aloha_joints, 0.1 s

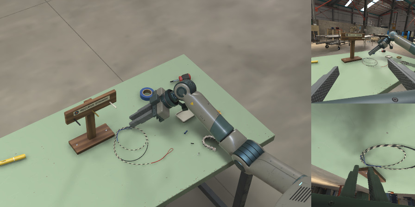R joints 64 4 -17 53 -130 77 141, 895 -45 901, 42 61 -67, -82 57 0, 24. L joints -22 58 28 136 -89 28 -7, 518 334 1012, 79 -61 -7, -58 -78 22, 128. Torso joints 610. Camera -238 720 2421, 55 -42 -72, -58 -81 3
[-0.380, 1.014, 0.484, 2.367, -1.553, 0.485, -0.124, 1.00, 1.117, 0.072, -0.298, 0.924, -2.263, 1.352, 2.452, 0.18, 0.610]

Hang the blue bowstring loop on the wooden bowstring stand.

[-0.380, 1.014, 0.484, 2.367, -1.552, 0.485, -0.125, 1.00, 1.140, 0.042, -0.307, 0.851, -2.270, 1.311, 2.432, 0.11, 0.610]
